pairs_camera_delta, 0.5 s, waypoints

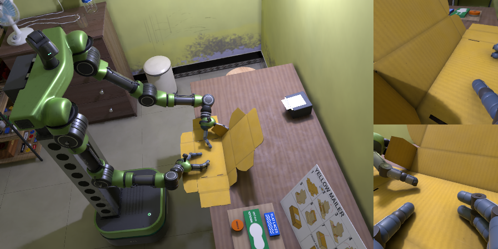R 89 186 1866, 89 -26 37, 46 53 -71, 62, tips 0 -40 146, 12 39 147, -12 39 147. L 180 86 1916, 54 81 -24, -84 53 -12, 116, tips 0 63 146, 12 -80 144, -12 -61 147. Base. Camera 2339, -16 -62 -77

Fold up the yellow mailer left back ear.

R: position x=+0 y=+3 z=+6 rotation rx=-1.1 ry=-0.1 rz=+0.4 grip=+7 thumb thumb_x=+0 thumb_y=-7 thumb_z=+1 index index_x=+0 index_y=+0 index_z=+0 middle middle_x=+0 middle_y=+0 middle_z=+0 | L: position x=-12 y=+9 z=+0 rotation rx=+0.5 ry=+0.1 rz=-0.2 grip=-26 thumb thumb_x=+0 thumb_y=-19 thumb_z=+1 index index_x=+0 index_y=+12 index_z=+5 middle middle_x=+0 middle_y=+15 middle_z=+1 | base forward=+0 left=+0 turn_left=+0.0
